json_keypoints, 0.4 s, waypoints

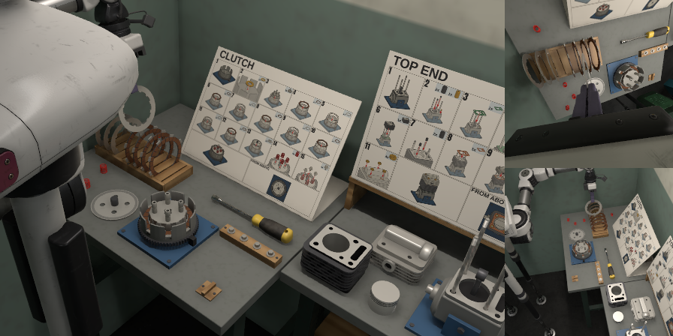R 700 190 1040, -5 -27 -96, -18 -94 27, 1. Base. Camera -182 -522 1643, 74 33 -59, 45 -89 6
{"arm": {"points": [706.2, 221.9, 1155.3, 702.4, 199.6, 1037.0, 698.5, 179.6, 1042.8]}, "base": [0.0, 0.0, 0.000]}

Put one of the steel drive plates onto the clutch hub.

{"arm": {"points": [652.0, 211.4, 1076.7, 636.5, 134.5, 985.4, 633.8, 120.7, 999.6]}, "base": [-0.4, 0.0, 0.000]}
